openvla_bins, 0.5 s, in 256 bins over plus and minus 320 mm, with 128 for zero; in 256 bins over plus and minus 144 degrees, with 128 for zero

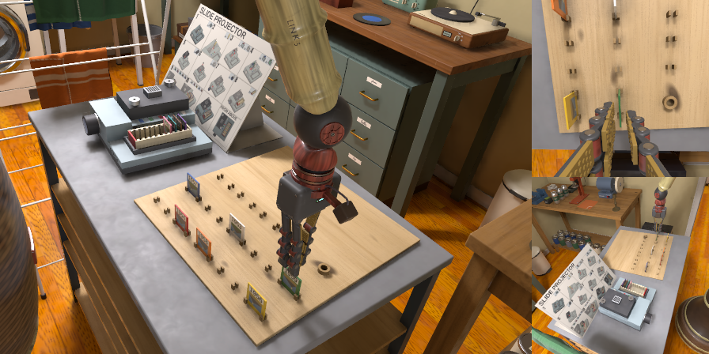R 52 142 806, -10 81 58, 78 -30 55, 15. Base. Camera 671, 10 -81 -58

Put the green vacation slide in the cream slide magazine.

128 129 129 128 128 128 29 128 128 128
